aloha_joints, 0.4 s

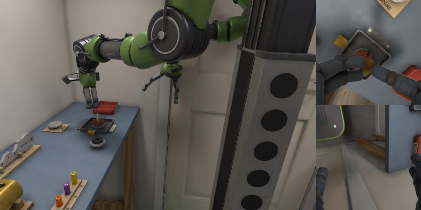R joints 0 -42 123 0 -101 -1, 201 -222 112, 35 0 -94, 94 0 35, 126, tips 0 -75 146, 12 74 147, -12 74 147. L joints -35 5 81 17 -49 153, 459 -72 88, 0 0 -100, 57 -82 0, 10, tips 0 13 128, 12 -14 131, -12 -14 131. Torso joints 818. Base. Camera 139 626 385, 8 -93 -36, -99 -10 4
[-0.604, 0.093, 1.415, 0.303, -0.861, 2.664, 0.08, 0.000, 0.013, 0.128, 0.012, -0.014, 0.131, -0.012, -0.014, 0.131, 0.004, -0.732, 2.149, -0.004, -1.762, -0.009, 1.00, 0.000, -0.075, 0.146, 0.012, 0.074, 0.147, -0.012, 0.074, 0.147, 0.818, 0.000, 0.000, 0.000]

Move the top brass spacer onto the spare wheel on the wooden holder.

[-0.449, 0.311, 1.102, 0.443, -0.830, 2.426, 0.00, 0.000, 0.006, 0.124, 0.012, -0.009, 0.128, -0.012, -0.009, 0.128, 0.004, -0.732, 2.149, -0.004, -1.762, -0.009, 1.00, 0.000, -0.075, 0.146, 0.012, 0.074, 0.147, -0.012, 0.074, 0.147, 0.818, 0.000, 0.000, 0.000]
